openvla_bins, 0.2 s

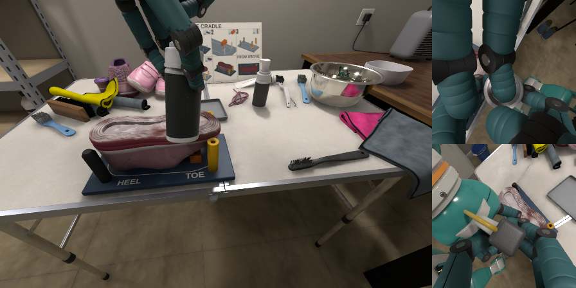R -42 -153 177, -58 63 51, 37 -35 86, 0, tips 0 -11 145, 12 10 147, -12 4 143. L -37 -85 210, 38 67 64, 54 40 -74, 25, tips 0 21 144, 12 -19 145, -12 -23 146. Base. Head -6 41. Camera 293, 0 -75 -66

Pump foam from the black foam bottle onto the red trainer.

129 112 115 128 128 128 14 128 128 128 128 128 128 128 130 129 128 128 128 128 128 128 20 128 128 128 128 128 128 128 128 128 128 128 128 128 128
